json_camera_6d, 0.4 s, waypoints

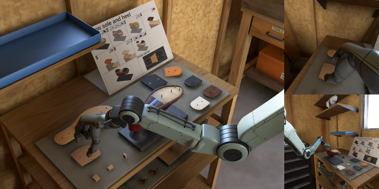R -207 180 1221, -36 85 37, -62 -52 59, 39, tips 19 16 149, 19 96 150, 8 53 90, -13 48 80. Camera 1808, 1 -75 -66
{"arm": {"position": [-0.207, 0.180, 1.221], "rotation": [-0.694, 0.019, -0.719, -0.621, -0.520, 0.586], "gripper": 0.039, "thumb": [0.019, 0.016, 0.149], "index": [0.019, 0.096, 0.150], "middle": [0.008, 0.053, 0.090], "ring": [-0.013, 0.048, 0.080]}}

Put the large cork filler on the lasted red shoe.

{"arm": {"position": [-0.205, 0.192, 1.232], "rotation": [-0.696, 0.018, -0.718, -0.621, -0.516, 0.590], "gripper": 0.039, "thumb": [0.019, 0.016, 0.149], "index": [0.019, 0.096, 0.150], "middle": [0.008, 0.053, 0.090], "ring": [-0.013, 0.048, 0.080]}}
